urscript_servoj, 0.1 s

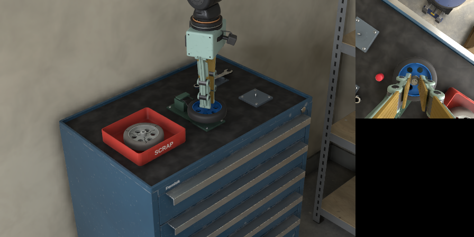R joints -10 44 81 0 55 163, 912 150 85, 0 0 -100, -45 89 0, 21. Torso joints 152. Camera -209 1211 1001, 65 -54 -54, -66 -75 -3
servoj([-0.1688, 0.7677, 1.4130, -0.0017, 0.9619, 2.8474])
rq_move(224)
set_torso([0.152])

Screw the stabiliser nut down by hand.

servoj([-0.1689, 0.7682, 1.4142, -0.0021, 0.9598, 2.5137])
